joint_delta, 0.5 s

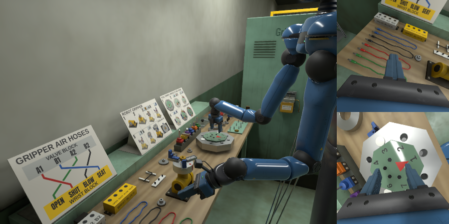R joints 24 14 90 -18 -98 -84, 469 -466 937, -5 -32 -95, -84 53 -13, 60. L joints 33 -4 107 30 -56 144, 539 405 1000, 82 5 -57, 5 -100 0, 0. Torso joints 793. Base. Camera 388 1111 1542, 26 -92 -29, -97 -26 -3

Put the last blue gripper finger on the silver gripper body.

R608551348413661245500 B500500500
